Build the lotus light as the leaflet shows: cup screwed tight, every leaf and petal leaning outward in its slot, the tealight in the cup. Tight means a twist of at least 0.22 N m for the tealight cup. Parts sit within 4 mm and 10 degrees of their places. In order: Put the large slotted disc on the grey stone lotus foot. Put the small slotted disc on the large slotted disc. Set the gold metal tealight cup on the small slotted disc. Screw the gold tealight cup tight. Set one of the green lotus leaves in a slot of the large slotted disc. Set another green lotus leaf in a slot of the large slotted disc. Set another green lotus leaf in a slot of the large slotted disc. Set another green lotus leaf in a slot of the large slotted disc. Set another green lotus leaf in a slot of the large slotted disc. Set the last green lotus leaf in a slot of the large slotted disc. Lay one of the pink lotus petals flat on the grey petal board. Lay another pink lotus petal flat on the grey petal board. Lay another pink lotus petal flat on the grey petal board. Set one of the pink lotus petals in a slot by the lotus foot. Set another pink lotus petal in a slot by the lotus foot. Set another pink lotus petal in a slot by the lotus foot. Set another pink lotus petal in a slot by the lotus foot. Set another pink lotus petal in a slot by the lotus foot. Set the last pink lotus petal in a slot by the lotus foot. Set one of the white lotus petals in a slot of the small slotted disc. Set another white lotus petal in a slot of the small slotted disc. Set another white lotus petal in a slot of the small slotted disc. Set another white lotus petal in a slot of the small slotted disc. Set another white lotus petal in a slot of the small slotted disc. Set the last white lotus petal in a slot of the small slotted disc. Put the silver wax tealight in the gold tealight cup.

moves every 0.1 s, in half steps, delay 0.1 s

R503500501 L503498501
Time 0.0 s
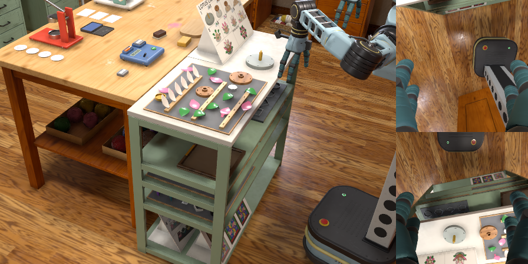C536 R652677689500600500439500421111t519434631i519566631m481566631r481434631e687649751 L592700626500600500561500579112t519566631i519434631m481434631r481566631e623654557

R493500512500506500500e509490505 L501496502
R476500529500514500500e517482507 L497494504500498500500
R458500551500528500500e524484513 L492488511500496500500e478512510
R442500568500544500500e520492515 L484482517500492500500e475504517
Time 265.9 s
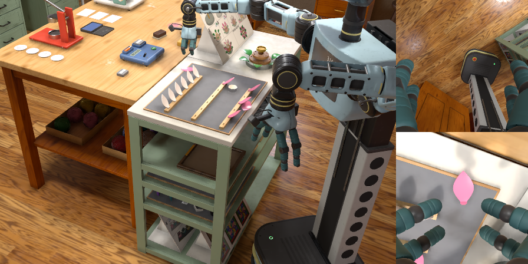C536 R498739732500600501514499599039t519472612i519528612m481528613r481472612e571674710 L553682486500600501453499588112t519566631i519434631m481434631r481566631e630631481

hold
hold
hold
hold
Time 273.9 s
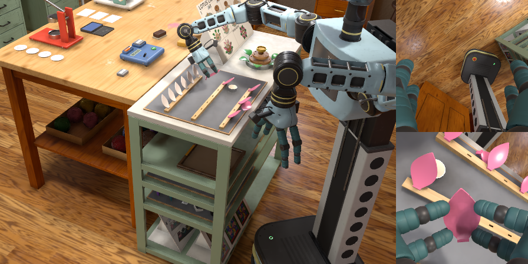C536 R526741682558575468487470406022t519481608i519519608m481518608r481482608e567678707 L554681488500600500453500588112t519566631i519434631m481434631r481566631e630631481

R533512440536552459500e491502491
R531520445529540468500
R529528450520528477500
R523538465512516488500
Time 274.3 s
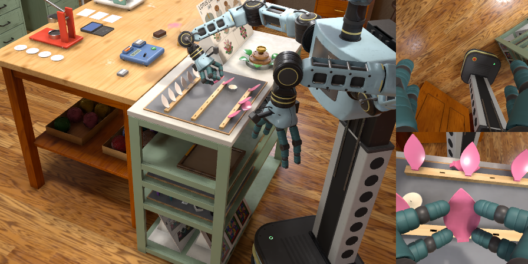C536 R531743672565568465457494410023t519480608i519520608m481518608r481482608e565678706 L554681488500600500453500588112t519566631i519434631m481434631r481566631e630631481

R515540480
R507532492502504499500
hold
hold
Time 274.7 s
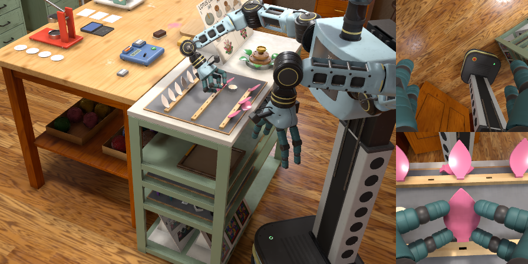C536 R533749668566566464452500412023t519480608i519520608m481518608r481482608e564680705 L554681488500600500453500588112t519566631i519434631m481434631r481566631e630631481

Rt500502499
Ri500496498m500497499r500503498
hold
R496500502498502501500
R488502508496502500500
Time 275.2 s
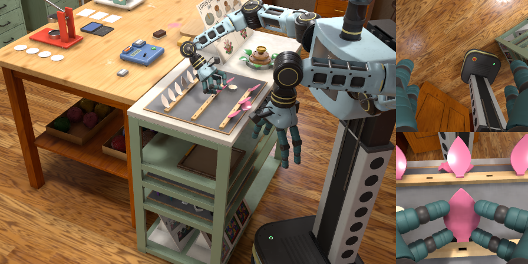C536 R533750668565566463452499412023t519481608i519520608m481518608r481482608e564680705 L554681488500600500453500588112t519566631i519434631m481434631r481566631e630631481

R485506510496504500500
R488510508
R495512503
R500510500
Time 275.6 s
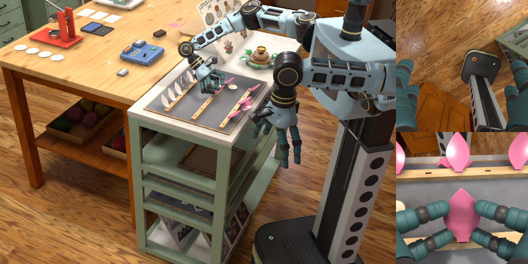C536 R531751669565565461450498413023t519481608i519520608m481518608r481482607e563681703 L553681488500600500453500588112t519566631i519434631m481434631r481566631e630631481

R500510500
R500510500
R500510500
hold
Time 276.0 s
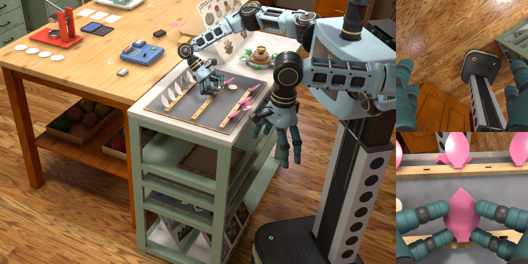C536 R530753669565565461450497413023t519481608i519520608m481518608r481482607e562682702 L554681488500600500453500588112t519566631i519434631m481434631r481566631e630631481

R503502501
hold
hold
R502500499
R502504499
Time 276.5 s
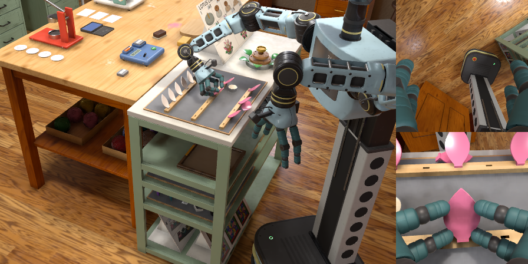C536 R530753670565566461450497413023t519481608i519520608m481518608r481482607e562682702 L554681488500600500453500588112t519566631i519434631m481434631r481566631e630631481

R502506499
R502506499i500497499m500499499r500501500
Rt500501500i500498499m500500499r500501500
Rt500498500i500501500m500503500r500497501
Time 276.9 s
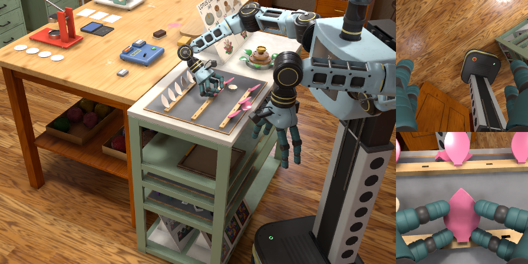C536 R530755669565565461450498413023t519481608i519520609m481518608r481482608e562683702 L554681488500600500453500588112t519566631i519434631m481434631r481566631e630631481

Rt500497501i500503500m500504501r500496501
Rt500497501r500495502
Ri500502501m500503501r500497501
Rt500497501i500503501m500504501r500496501
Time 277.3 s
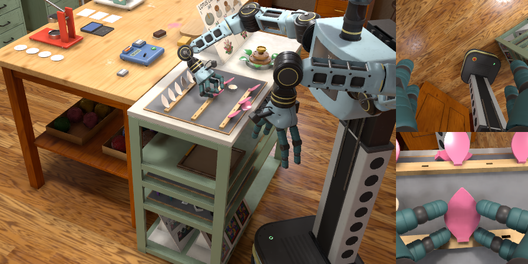C536 R530755669565566461450498413028t519478609i519522609m481522609r481478609e562683702 L554681488500600500453500588112t519566631i519434631m481434631r481566631e630631481

hold
Rt500498500
hold
Rt500498501i500502501m500502501r500498501
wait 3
Rt500499502i500502502m500502502r500498502
hold
Rt500499501
hold
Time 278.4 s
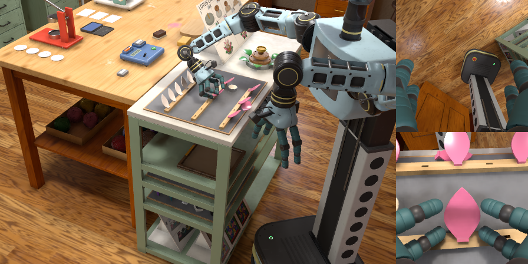C536 R530755669565566461450498413038t519473612i519528612m481528612r481472612e562683702 L554681488500600500453500588112t519566631i519434631m481434631r481566631e630631481

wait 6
R487484511
R473468517
R464460522
R467464520
R480476514
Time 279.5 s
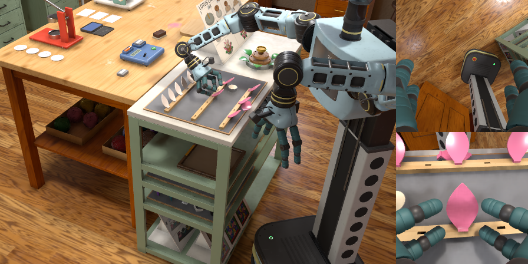C536 R526750672565566461450497413038t519473612i519528612m481528612r481472612e560682700 L554681488500600500453500588112t519566631i519434631m481434631r481566631e630631481

R490486507
hold
hold
hold
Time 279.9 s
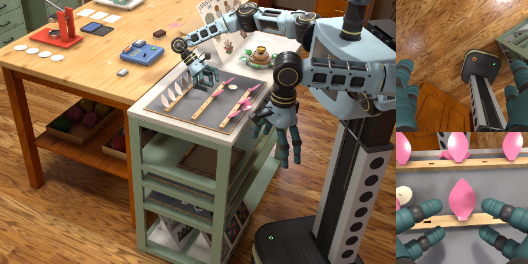C536 R524748673565566461450497413038t519473612i519528612m481528612r481472612e559682699 L554681488500600500453500588112t519566631i519434631m481434631r481566631e630631481

hold
Rt500495506i500505506m500505506r500495506
Rt500483515i500517515m500517515r500483515
Rt500470518i500530518m500530518r500470518
Rt500468513i500530514m500530514r500471514
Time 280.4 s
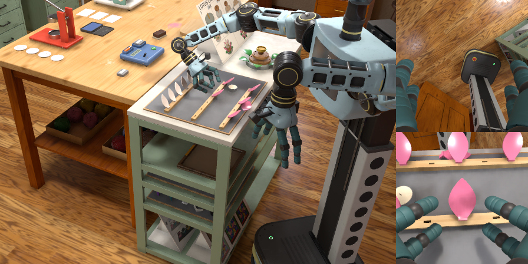C536 R524748673565566461450497413068t519457626i519541625m481542625r481458625e559682699 L554681488500600500453500588112t519566631i519434631m481434631r481566631e630631481

Ri500520507m500520507r500480507
Rt500489501i500514502m500513502r500486502
Ri500507500m500507500
hold
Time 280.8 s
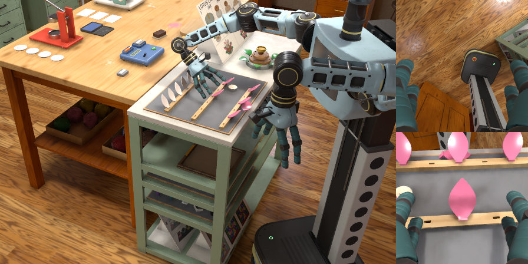C536 R524748673565566461450497413111t519434631i519565632m481564631r481435632e559682699 L554681488500600500453500588112t519566631i519434631m481434631r481566631e630631481

R504496498501500502500t500506500i500495500m500494500r500506500
R513484494508498512500t500512500i500489500m500488500r500512500
R523468489514496524500i500489500
R534452484523494538500t500510499i500490499m500489499r500510499
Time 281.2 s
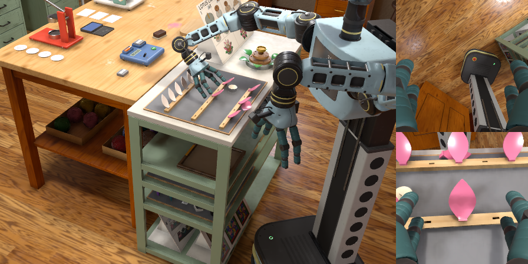C536 R525747673562570464451498413096t519444632i519557632m481556632r481443632e562680703 L553681488500600500453500588112t519566631i519434631m481434631r481566631e630631481

R540444481527494547500t500510499i500490499m500489499r500510499
R541442478526494545500t500511500i500490500m500489500r500510500
R539448479521494539500t500512500i500489500m500488500r500511500
R528476484514496524500t500512500i500488500m500487500r500512500
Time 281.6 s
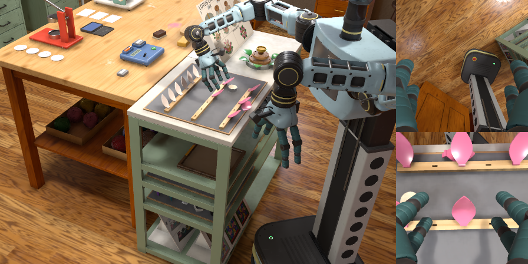C536 R531738670543587478455500411073t519456631i519546631m481544631r481454631e575674712 L554681488500600500453500588112t519566631i519434631m481434631r481566631e630631481

R517506490t500511500i500489500m500489500r500511500
R509518496t500505500i500495500m500495500r500504500
Rt500503500i500495500m500496500r500505500
Rt500502500m500497500
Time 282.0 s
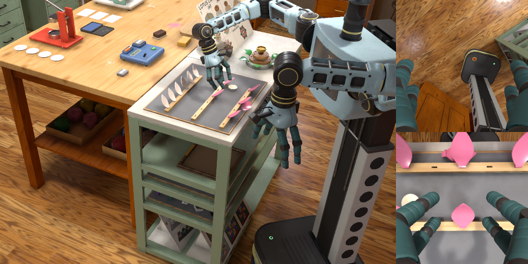C536 R532739669539590481456500410055t519465631i519537631m481535631r481463631e578674713 L553681488500600500453500588112t519566631i519434631m481434631r481566631e630631481

Rt500505499i500492499m500492499r500508499
Rt500502500i500497500m500497500r500503500
Rt500499500i500499500m500501500r500501500
R502508499
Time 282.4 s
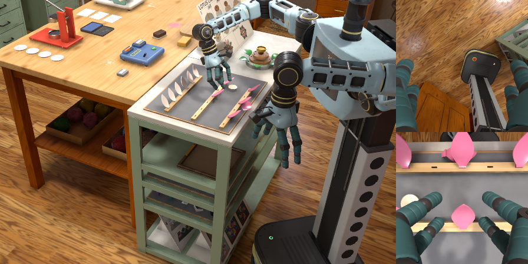C536 R533740669539590481456500410047t519468631i519532631m481531631r481468631e578674713 L554681488500600500453500588112t519566631i519434631m481434631r481566631e630631481

R500524496502500499500
R502538495504500498500
R503542496
R502538499
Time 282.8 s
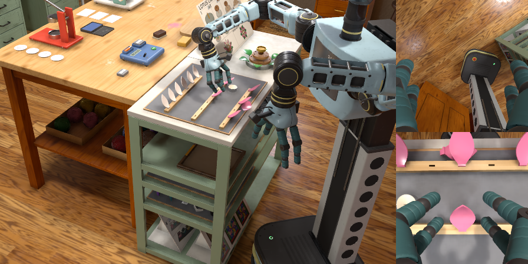C536 R532744668540590482456502410050t519466631i519533631m481533631r481467631e576675713 L554681488500600500453500588112t519566631i519434631m481434631r481566631e630631481

R502534499
R502524499
R503514501500500500500
hold
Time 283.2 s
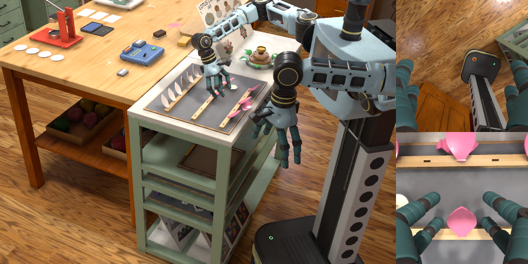C536 R532749668540590482456502410050t519466631i519533631m481533631r481467631e575675712 L554681488500600500453500588112t519566631i519434631m481434631r481566631e630631481

hold
Rt500505500i500495500m500495500r500505500
hold
Rt500505500i500495500m500495500r500505500
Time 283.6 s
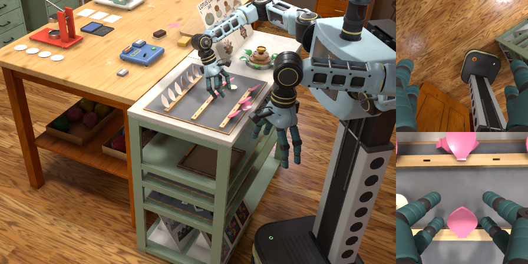C536 R532749668540590482456502410044t519470631i519530631m481530631r481470631e575675712 L554681488500600500453500588112t519566631i519434631m481434631r481566631e630631481

Rt500502500
Rt500505499i500492498m500492498r500508498
Rt500502499i500497499m500497499r500504499
Rt500505499i500492498m500492498r500508498
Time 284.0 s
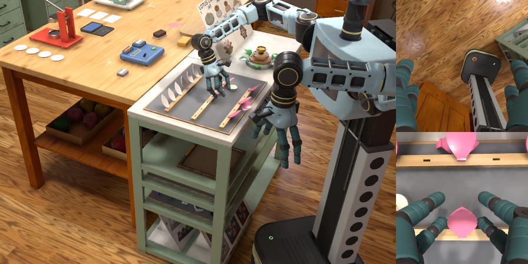C536 R532749668540590482456502410034t519474630i519524630m481527631r481473631e575675712 L554681488500600500453500588112t519566631i519434631m481434631r481566631e630631481

Rt500499501i500502501m500500501r500500501
Ri500503501m500499501r500500501
hold
hold
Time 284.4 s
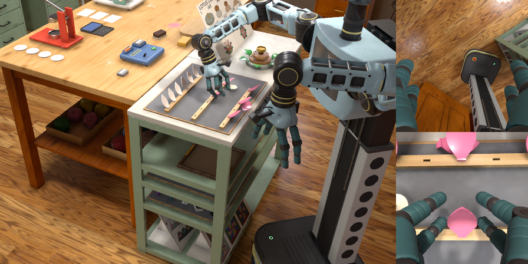C536 R532749668540590482456502410036t519473631i519526631m481528632r481472632e575675712 L554681488500600500453500588112t519566631i519434631m481434631r481566631e630631481

Rr500502499
R502496499
R502492499
R502486499m500498499
R502480499
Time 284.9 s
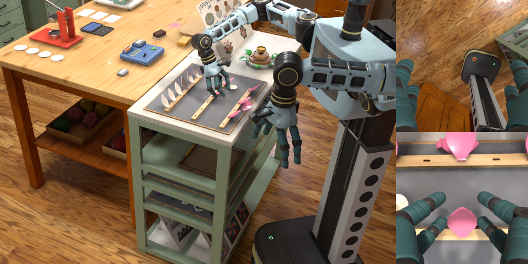C536 R532749668540590482456502410037t519473631i519527631m481528632r481472631e575675712 L554681488500600500453500588112t519566631i519434631m481434631r481566631e630631481

R502472499m500497499r500502499
R503466501
R503464501
R502466499
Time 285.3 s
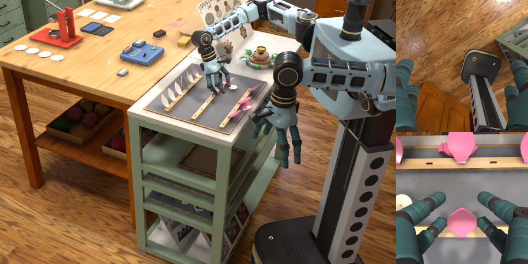C536 R532744668540590482456502410037t519473631i519527631m481527631r481472631e576674713 L554681488500600500453500588112t519566631i519434631m481434631r481566631e630631481

R502474499r500503500
hold
hold
hold
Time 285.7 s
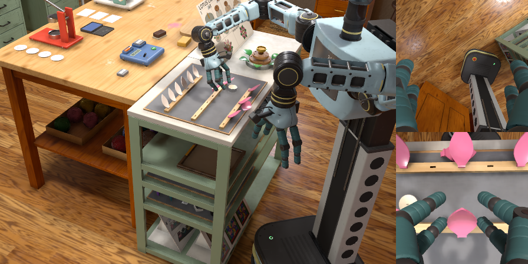C536 R532741668540590482455502410037t519473631i519527631m481527631r481473631e576674713 L554681488500600500453500588112t519566631i519434631m481434631r481566631e630631481

Rm500497500
hold
R505496502r500503500
R512478512501502502500
R525460525501506502500m500496499r500504500
R547454551501514502500
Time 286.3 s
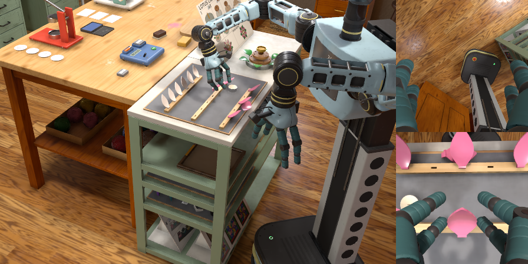C536 R533739669540590482455502411037t519473631i519527631m481527631r481473631e579673714 L553681488500600500453500588112t519566631i519434631m481434631r481566631e630631481

R569460575502522504500r500504499e606498536
R585472595502532504500e634504535 Le496508502
R595484605502540504500e651508523
R598492608501546502500e654508511
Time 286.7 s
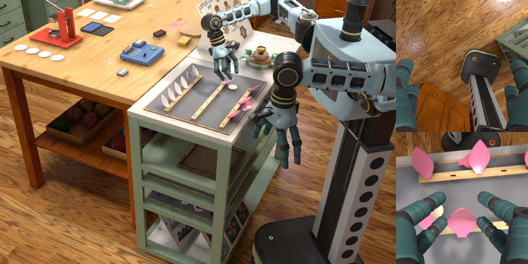C536 R543733681535591478444501417037t519473631i519527631m481527631r481473631e599673719 L554681488500600500453500588112t519566631i519434631m481434631r481566631e630632481

R598498608501548502500e649508497
R598502608501550502500
R597502606498552501500
R598500608497552499500m500496499
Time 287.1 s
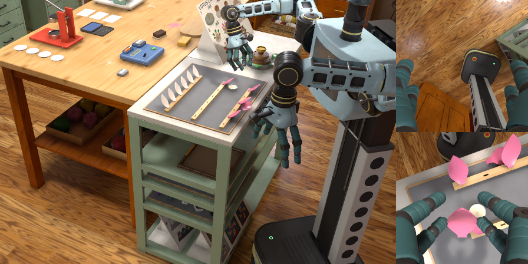C536 R559733698526592470424500435037t519473631i519527631m481527631r481473631e623674718 L554681488500600500453500588112t519566631i519434631m481434631r481566631e630631481

R598500608496552497500r500504499e599474466 Le502500499
R596500609496550497500e584472467
R596502607496546497500e563460470
R590504601496538497500e542466477
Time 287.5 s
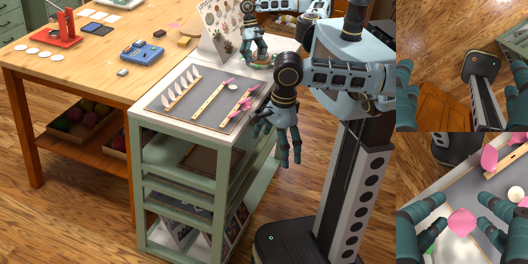C536 R574733715516591461409499459037t519473631i519527631m481527631r481473631e638670712 L554681488500600500453500588112t519566631i519434631m481434631r481566631e630631481

R582510594496530497500
R568520578496522497500
R556532562499514498500
R537542540499508498500
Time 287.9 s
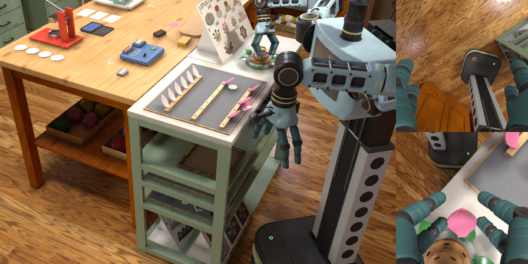C536 R586735729510589456403499475037t519473631i519527631m481527631r481473631e641668710 L554681488500600500453500588112t519566631i519434631m481434631r481566631e630631481

R521544521r500505499
R509532509
hold
hold
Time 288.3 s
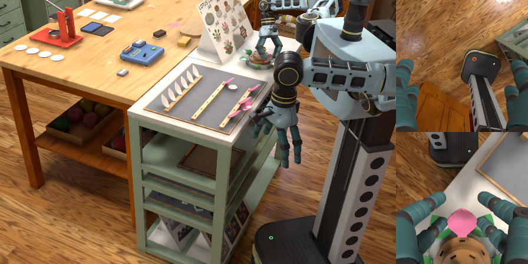C536 R590741733509589455402499478037t519473631i519527631m481527631r481473631e640669711 L554681488500600500453500588112t519566631i519434631m481434631r481566631e630631481

hold
hold
R499500507502500499500
R497502517502498499500m500495499e491506504
R494504525e486510507
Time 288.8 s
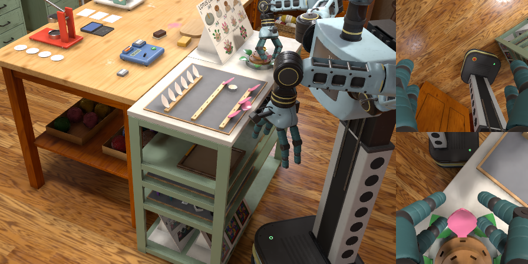C536 R590741733510589456402500478037t519473631i519527631m481527631r481473631e640669711 L554681488500600500453500588112t519566631i519434631m481434631r481566631e630631481

R494504525
R495506518
R498510510
R502512504
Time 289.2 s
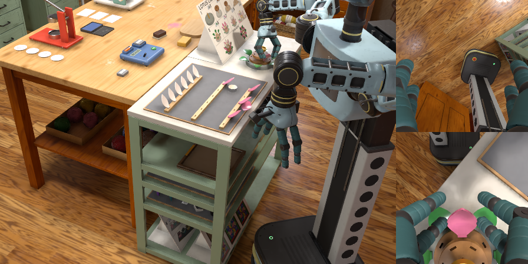C536 R589742737510589456403500477037t519473631i519527631m481527631r481473631e637671713 L554681488500600500453500588112t519566631i519434631m481434631r481566631e630632481

R503512501
R502512499
R500510500
R500508500
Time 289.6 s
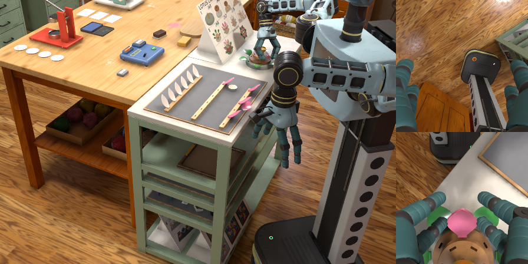C536 R589744738510589456403500477037t519473631i519527631m481527631r481473631e637671713 L554681488500600500453500588112t519566631i519434631m481434631r481566631e630632481

hold
hold
hold
hold
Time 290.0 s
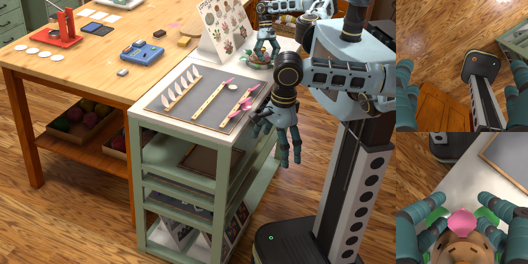C536 R589745738510589456403500477037t519473631i519527631m481527631r481473631e636671713 L554681488500600500453500588112t519566631i519434631m481434631r481566631e630632481

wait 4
R502502499
R502506499
R502508499
R502508499
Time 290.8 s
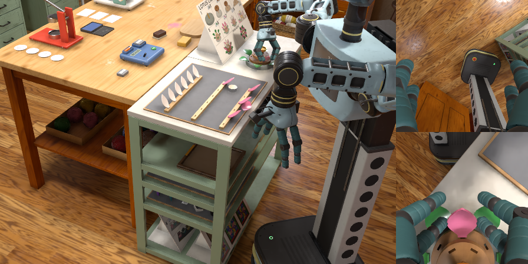C536 R589746738510589456403500477037t519473631i519527631m481527631r481473631e636672713 L554681488500600500453500588112t519566631i519434631m481434631r481566631e630632481

R500506500m500494499
Rt500495500i500505500m500499499r500501499
Rm500500499r500500499
Rt500496500m500501499r500499499
